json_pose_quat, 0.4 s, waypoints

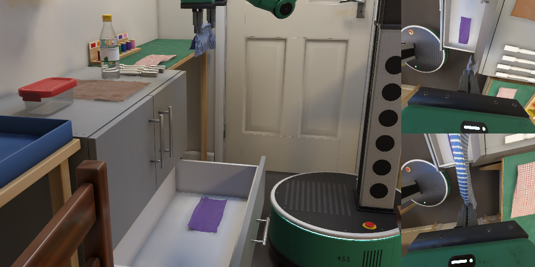R 551 -5 959, 0 -1 -100, 100 0 0, 3. L 557 190 960, -1 0 -100, 100 1 -1, 2. Base. Camera 184 1782 1127, 21 -92 -32, -97 -22 0
{"right": {"position": [0.551, -0.005, 0.959], "rotation": [0.002, 0.709, 0.706, -0.002], "gripper": 0.003}, "left": {"position": [0.557, 0.190, 0.960], "rotation": [0.002, -0.705, -0.709, 0.002], "gripper": 0.002}, "base": [0.000, 0.000, 0.000]}

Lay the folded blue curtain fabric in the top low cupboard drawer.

{"right": {"position": [0.551, -0.006, 0.959], "rotation": [0.001, 0.709, 0.705, -0.001], "gripper": 0.004}, "left": {"position": [0.558, 0.190, 0.960], "rotation": [0.003, -0.705, -0.709, 0.001], "gripper": 0.006}, "base": [-0.048, 0.072, 0.000]}
